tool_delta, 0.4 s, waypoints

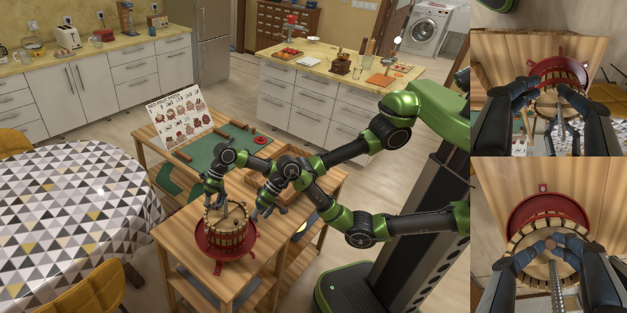R -55 886 844, 6 100 2, 68 -6 73, 7, tips 0 -12 144, 12 13 146, -12 10 145. L 113 837 746, -13 98 14, -72 1 -69, 25, tips 0 22 146, 12 -20 147, -12 -20 146. Base. Camera 1844, 1 60 80, 100 -2 0

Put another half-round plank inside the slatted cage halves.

R500500510500500500493t500520490i500475486m500487495 L500500500500500500499t500500500i500500500m500500500 B500500500
